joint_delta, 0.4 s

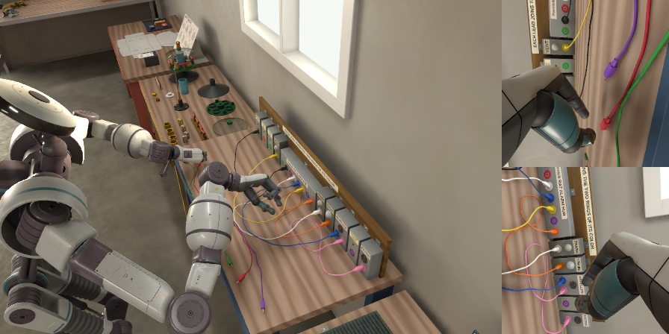R joints 79 43 -53 122 15 -89 10, 761 -207 210, 43 -57 -70, 85 52 11, 9, tips 22 37 153, 23 79 155, 9 55 93. L joints 45 69 -43 131 0 -75 22, 621 414 49, 33 70 -63, -92 40 -3, 9, tips 21 -37 153, 23 -80 155, 9 -54 93. Torso joints 461. Base. Camera 375 -1187 1194, 24 76 -61, 93 -35 -7

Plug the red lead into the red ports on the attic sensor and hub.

R521545477511586521516501t500500500i500500500m500500500 L500500500500500500500499t500500500i500500500m500500500 B500500500
